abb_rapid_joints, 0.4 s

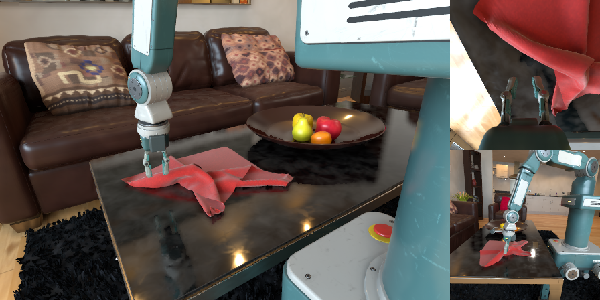R joints -22 81 80 0 12 30, 521 204 514, 11 4 -99, -13 -99 -6, 26. Base. Camera -49 347 790, 80 -46 -38, -52 -85 -5
MoveAbsJ [-22.1,80.7,80.4,-0.2,12.0,29.8], vmax, fine, tool0;
g_MoveTo 25.8;
Set_base [0.0,0.0,0.0];

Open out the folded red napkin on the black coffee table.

MoveAbsJ [-21.9,77.1,92.6,0.0,6.3,45.8], vmax, fine, tool0;
Set_base [-0.1,0.0,0.0];
